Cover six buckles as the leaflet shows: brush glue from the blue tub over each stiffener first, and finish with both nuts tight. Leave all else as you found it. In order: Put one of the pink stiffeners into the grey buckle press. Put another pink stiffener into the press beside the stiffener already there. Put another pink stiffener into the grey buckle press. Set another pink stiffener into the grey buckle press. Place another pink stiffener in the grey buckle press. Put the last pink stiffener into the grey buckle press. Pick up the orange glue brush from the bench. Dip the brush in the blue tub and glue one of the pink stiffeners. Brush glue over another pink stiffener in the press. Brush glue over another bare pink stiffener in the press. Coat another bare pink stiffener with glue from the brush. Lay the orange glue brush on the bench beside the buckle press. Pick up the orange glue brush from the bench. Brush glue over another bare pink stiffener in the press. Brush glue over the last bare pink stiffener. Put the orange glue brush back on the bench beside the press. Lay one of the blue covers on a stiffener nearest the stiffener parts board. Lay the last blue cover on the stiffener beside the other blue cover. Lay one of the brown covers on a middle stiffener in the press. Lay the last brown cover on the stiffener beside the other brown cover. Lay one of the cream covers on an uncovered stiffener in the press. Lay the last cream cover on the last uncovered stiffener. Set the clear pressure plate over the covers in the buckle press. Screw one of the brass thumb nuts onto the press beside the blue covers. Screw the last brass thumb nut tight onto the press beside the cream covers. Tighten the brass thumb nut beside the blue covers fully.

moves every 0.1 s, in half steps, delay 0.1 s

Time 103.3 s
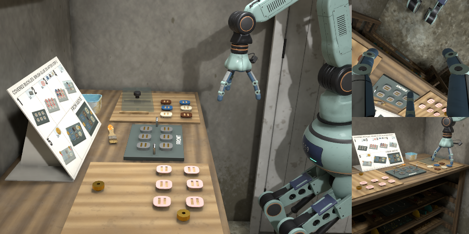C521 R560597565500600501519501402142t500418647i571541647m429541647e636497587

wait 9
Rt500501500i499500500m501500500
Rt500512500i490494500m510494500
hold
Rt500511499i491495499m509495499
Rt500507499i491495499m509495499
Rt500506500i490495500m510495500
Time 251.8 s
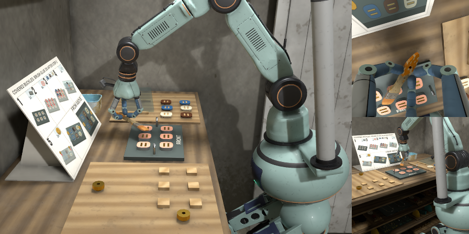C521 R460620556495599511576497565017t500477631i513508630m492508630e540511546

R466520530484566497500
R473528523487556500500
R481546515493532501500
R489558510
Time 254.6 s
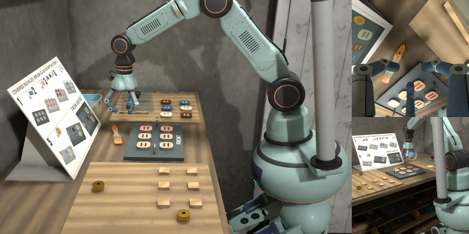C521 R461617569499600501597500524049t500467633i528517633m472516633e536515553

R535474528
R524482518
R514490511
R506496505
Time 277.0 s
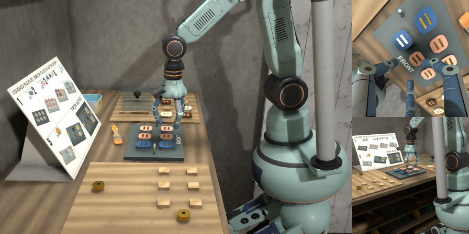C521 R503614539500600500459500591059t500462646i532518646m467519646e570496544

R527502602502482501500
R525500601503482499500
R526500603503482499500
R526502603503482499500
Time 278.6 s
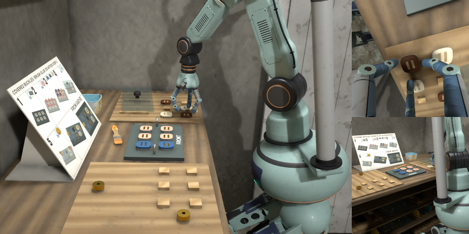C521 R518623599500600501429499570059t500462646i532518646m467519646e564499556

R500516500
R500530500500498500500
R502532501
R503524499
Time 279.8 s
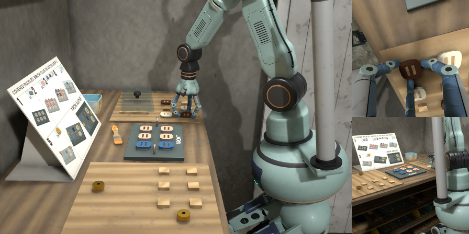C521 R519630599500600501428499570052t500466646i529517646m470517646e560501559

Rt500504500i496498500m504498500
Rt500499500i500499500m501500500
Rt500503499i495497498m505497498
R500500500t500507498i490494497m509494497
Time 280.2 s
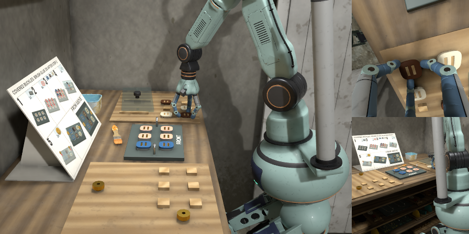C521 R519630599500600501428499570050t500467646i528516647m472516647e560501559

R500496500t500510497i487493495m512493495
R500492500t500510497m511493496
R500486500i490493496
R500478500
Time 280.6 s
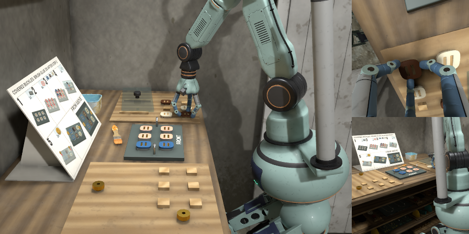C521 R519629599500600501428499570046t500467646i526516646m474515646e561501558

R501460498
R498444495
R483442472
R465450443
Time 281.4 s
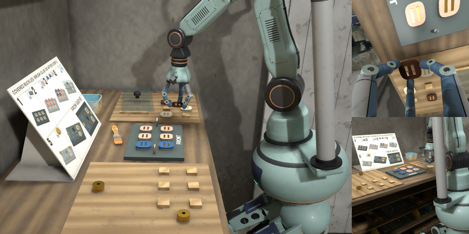C521 R507614580500600502429499570046t500467646i526515646m474515646e569497549

R441502405i491492497m509493497
R442500408
R441500407
R441502407
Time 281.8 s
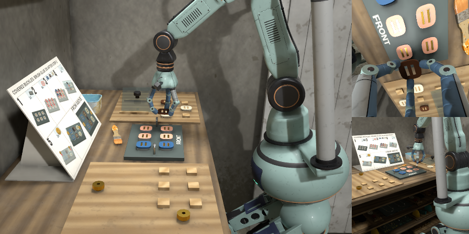C521 R494614560500600502429499570046t500467646i526515646m474515646e564498547

R442506408
R446512414
R459534438
R475554464
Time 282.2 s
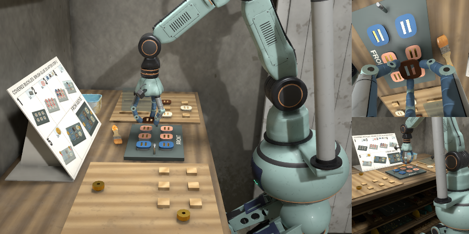C521 R482616541500600501429499570046t500467646i527515646m474515646e556502544

R489554486
R497540496
R502520501i490493496m509492497
R502506501500500500500
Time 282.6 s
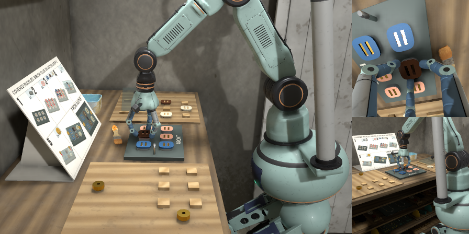C521 R480626538500600501429499570046t500467646i526515646m474515646e548506542

hold
hold
R497502501498500499500
R495506502
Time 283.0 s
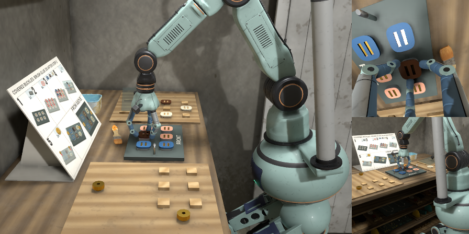C521 R480626538500600501429499570046t500467646i526515646m473515646e547507542

R496510503
R499510502
hold
hold
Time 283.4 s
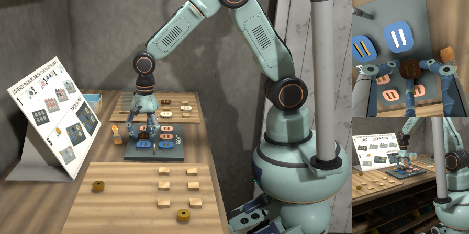C521 R480628538500600500429500570046t500467646i526515646m473515646e546508543

Ri491492496
hold
Rt500508498i493494498m507494498
Rt500503499i498498499m502498499
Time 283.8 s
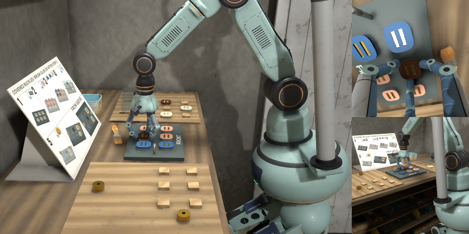C521 R480628538500600500429500570046t500467646i526515646m473515646e546508543

Rt500499500i501501500m499501500
Rt500497500i503502500m497502500
Rt500496500i503502500m497502500
hold
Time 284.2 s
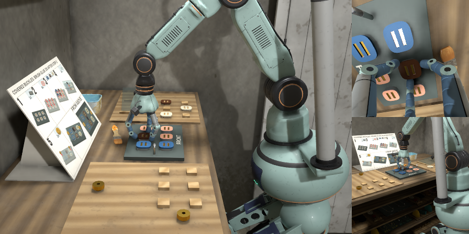C521 R480628538500600500429500570051t500465646i528516646m471516646e546508543

Rt500499500i503502500m497502500
hold
R500496500
R500478500i501501500
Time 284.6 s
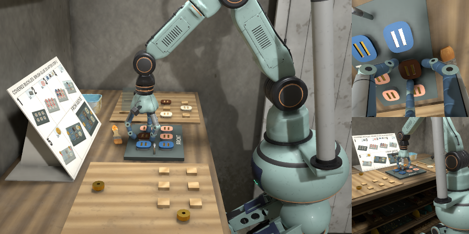C521 R480628538500600500429500570057t500463646i531518646m468518646e546508543

R501456503501496498500
R506440520501490498500
R508438544500486500500
R512460572500486500500
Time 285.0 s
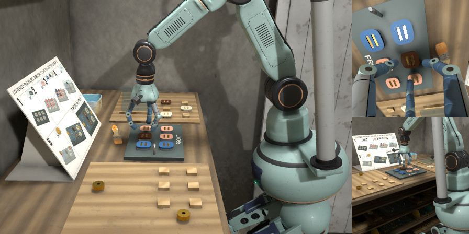C521 R481618542501600501426500567058t500463646i532519646m468518646e551505543

R515486594500486500500
R516500601500486500500
R517500604501486498500
R519500604503486499500
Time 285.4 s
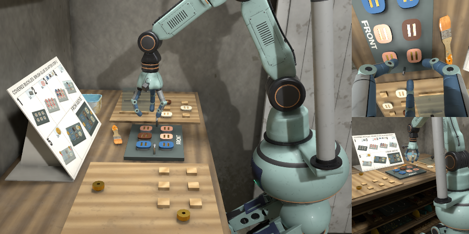C521 R484614562500600500419500559058t500463646i532519646m467518646e555502548

R518502602502486501500
R517502604502486501500
R515500603503486499500
R515498603503486499500
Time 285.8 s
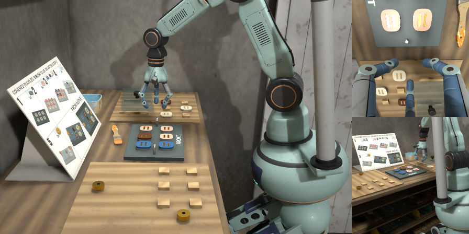C521 R488614585500600500413500550058t500463646i532519646m467518646e554503554

R518500602502488501500
R519500604502486501500
R518500602503486499500
R517500604503486499500
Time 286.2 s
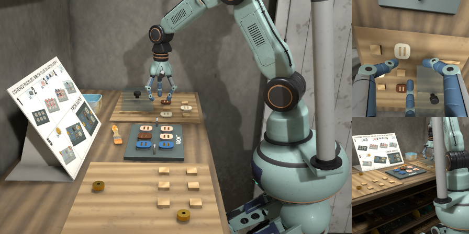C521 R492614607500600500408500540058t500463646i532519646m467518646e552505562

R516500601502486501500
R516504601502484501500
R516508596503484499500
R513522579503488499500
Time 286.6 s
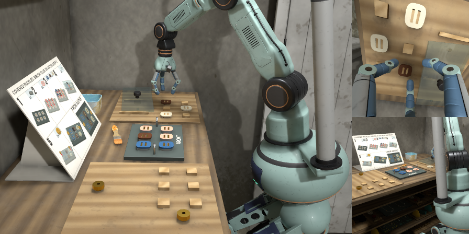C521 R495615630500600501404500529058t500463646i532519646m467518646e550510572

R509536555
R504538529500500500500
R500532509
R500518500
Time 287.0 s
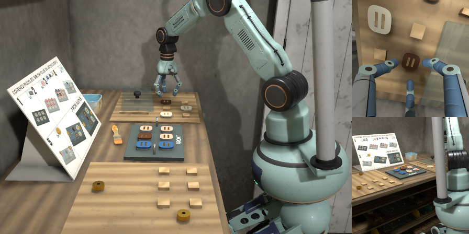C521 R497622640501600501403501526058t500463646i532519646m467518646e547516581

hold
hold
R498518499
R498534499
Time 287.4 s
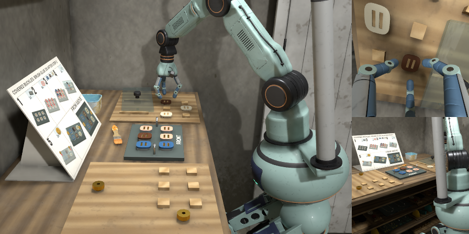C521 R497623640501600501403500526058t500463646i532519646m467518646e546517582

R498534499
R498526499502500501500
R501516498
hold
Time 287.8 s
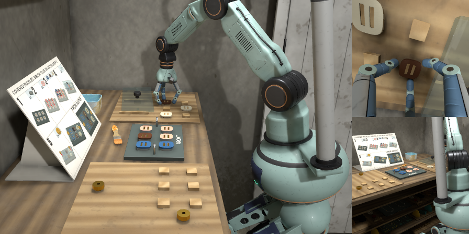C521 R497630640501600501403500526058t500463646i532519646m467518646e544519583

hold
R500500500497500501500t500505500i496498500m504498500
R498498499
Ri496498500m504498500
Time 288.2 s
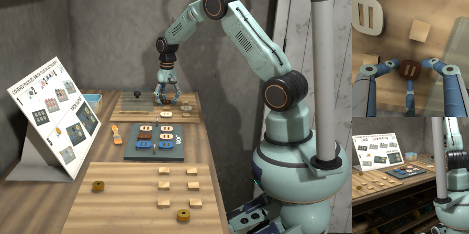C521 R497631639500600501403500526055t500465646i530518646m469517646e544519584

Rt500505500i496498500m504498500
Ri496497500m504498500
Rt500501500i498498500m502499500
Rt500505498i493496498m507496498
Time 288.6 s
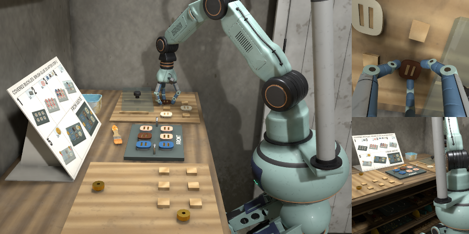C521 R497630639500600500403500526049t500468647i528517647m472516647e544519584

Rt500509497i489493496m512494496
R500496500t500510497i487493495m513493495
R500492500
R500486500m511494496
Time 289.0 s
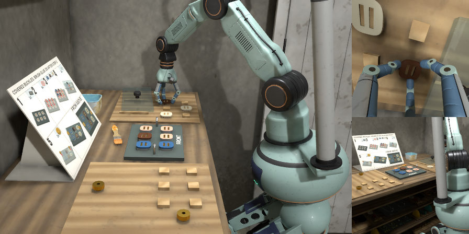C521 R496630639500600500403500526047t500469646i528516646m473515646e544519583

R502480501
R502462501
R500446496
R501442470
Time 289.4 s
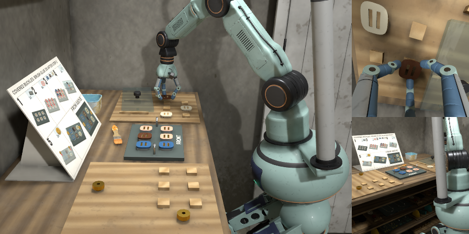C521 R497623639500600501403500526046t500469646i527516646m473515646e546517582

R502448441
R502468417
R502490403
R502500394
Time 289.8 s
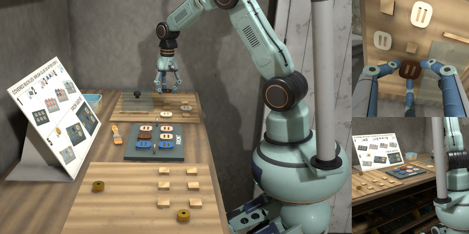C521 R497614625500600501403500526046t500469646i527516646m473515646e551510573

R502500394
R501500396i488492495m512496496
R501500396
R502502394
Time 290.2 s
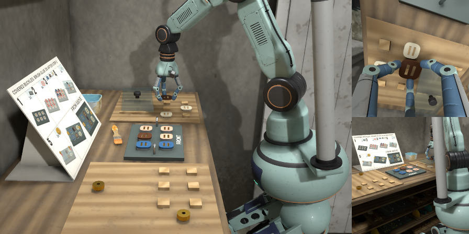C521 R497614602500600501403499526046t500469646i528516646m473515646e556503561

R504500395
R504500395
R504500395498498499500
R501500396
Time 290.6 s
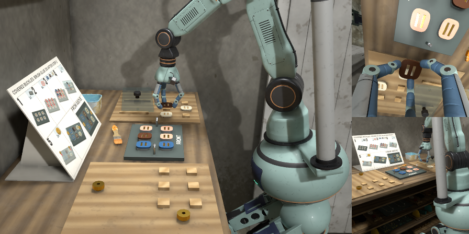C521 R498614579500600502403499526046t500469646i528516646m473516646e562499552

R501500396
R501500396
R503502397
R502506399
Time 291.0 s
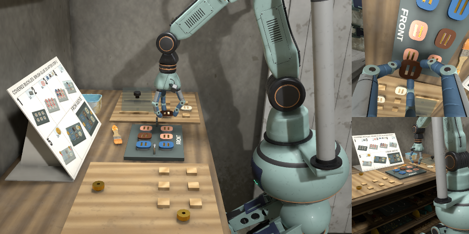C521 R498614556500600502403499525046t500469646i528516646m473516646e566497546

R500514407i487494495m510494496
R500534436
R500552467
R500552487
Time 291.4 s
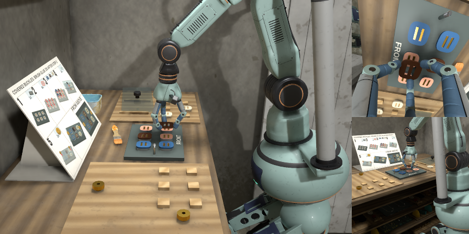C521 R499619539500600501403499525046t500469646i527516646m473515646e565498544

R499538497
R500518500
R500506500
Ri489492496m512495496
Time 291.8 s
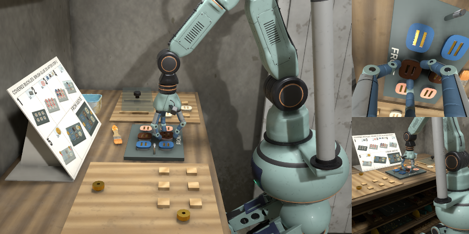C521 R499626538500600501403499525046t500469646i527517646m472515646e559500543

hold
hold
R499500502501496498500
R499502502499494497500
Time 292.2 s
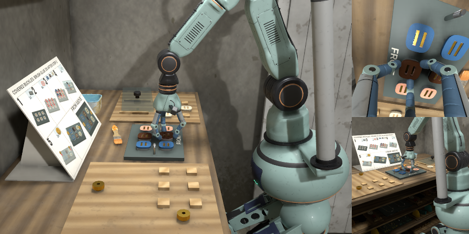C521 R499626538500600501403500525046t500469646i527516646m473515646e559500543

R500506500
R500508500
R500506500
hold
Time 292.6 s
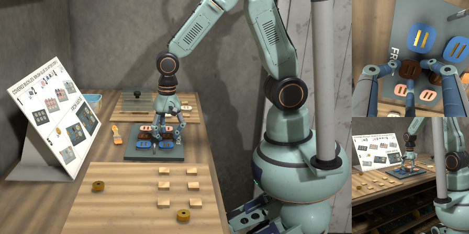C521 R499627538501600500403501522046t500469646i527516646m473515646e558501543

hold
Rt500507497i491495497m509496497
Rt500502499i497498499m503499499
Rt500499500i501500500m499501500
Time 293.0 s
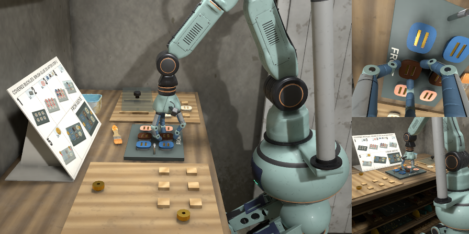C521 R499628538501600500403501522047t500469646i528516646m473515646e558501543

Rt500497500i503501500m497502500
Rt500495500i504502500m496502500
Ri503502500
Ri501501500
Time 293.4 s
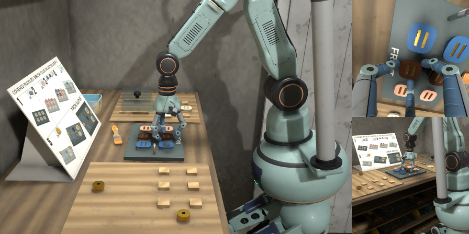C521 R499628538501600500403501522054t500465646i531518646m470517646e558501543

Ri501501500m499501500
R500496500t500499500
R500476500
R500454504
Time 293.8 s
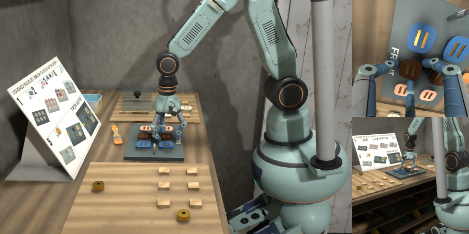C521 R499627538501600500403501522058t500463646i532519646m468518646e558501543

R501440525
R500440551
R499462580502502501500
R498486601
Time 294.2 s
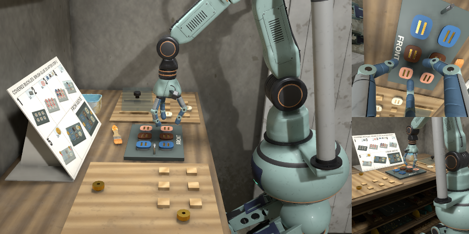C521 R498614546500600500403500523058t500463646i532519646m468518646e566497544

R498498610
R498502610500502500500
R500502611
R500502611
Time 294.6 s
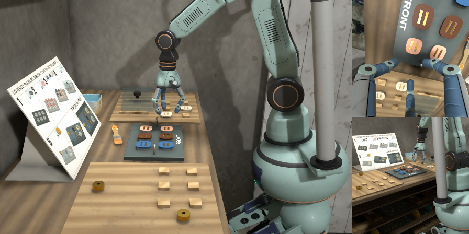C521 R498614570500600500403500524058t500463646i532519646m468518646e565498548

R498504610504502502500
R498508606
R499524586
R497540561
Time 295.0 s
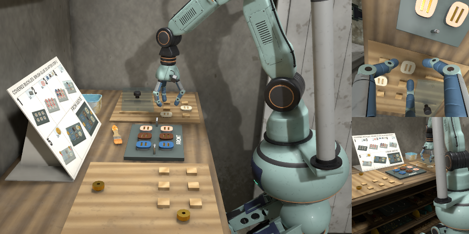C521 R498615593500600500403500525058t500463646i532519646m468518646e560500555

R498542532
R499536511
R500520500
hold
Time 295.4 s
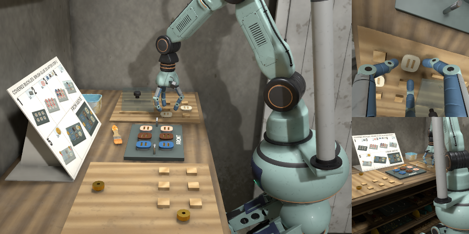C521 R498623599500600501403500525058t500463646i532519646m468518646e554504560

hold
R500500500
R500504500
R498516499
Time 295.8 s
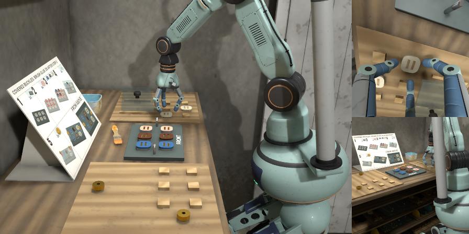C521 R498624599500600501403499525058t500463646i532519646m468518646e554504560

R497528501501502498500
R497528501
R497524501
R500514500
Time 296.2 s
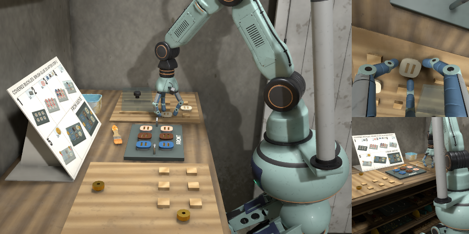C521 R497629599501600501403500526058t500463646i532519646m468518646e551506562

hold
hold
hold
R500498500497500501500t500504500i496498500m504498500
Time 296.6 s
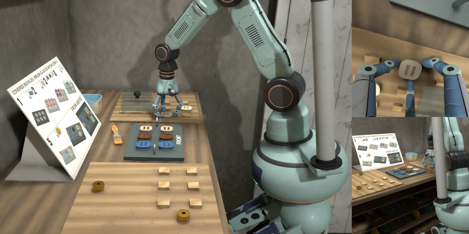C521 R498630599501600501403500526058t500463646i532519646m468518646e550507562

hold
Rt500504500
Rt500504500i497498500m504498500
Rt500504500i497498500
